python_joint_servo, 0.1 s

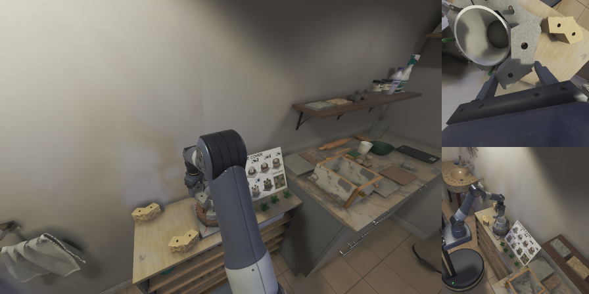R joints -2 40 78 0 62 -38, 556 17 228, 1 -1 -100, -65 76 -1, 78. Torso joints 582. Base. Camera 23 118 829, 77 -34 -54, -40 -92 0
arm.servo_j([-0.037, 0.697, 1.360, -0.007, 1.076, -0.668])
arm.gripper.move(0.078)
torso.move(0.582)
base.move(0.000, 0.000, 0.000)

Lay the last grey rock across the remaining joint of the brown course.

arm.servo_j([-0.036, 0.720, 1.373, -0.006, 1.042, -0.668])
arm.gripper.move(0.060)
